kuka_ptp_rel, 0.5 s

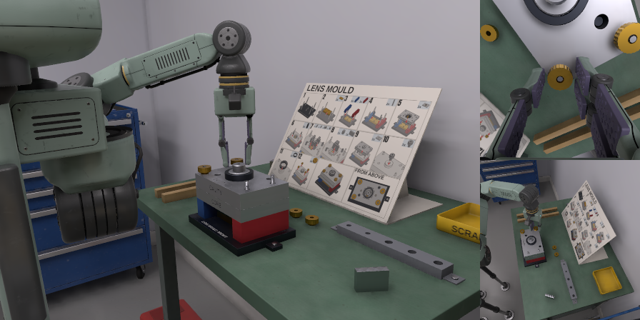R joints -81 108 59 120 58 106 76, 557 94 984, 0 0 -100, -82 57 0, 34. Torso joints 568. Base. Camera 76 -605 1188, 56 79 -24, 81 -58 -4

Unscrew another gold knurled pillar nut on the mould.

PTP_REL {A1 0.39, A2 -0.75, A3 -0.49, A4 -0.06, A5 0.31, A6 0.77, A7 32.79}
GRIP(23.4)
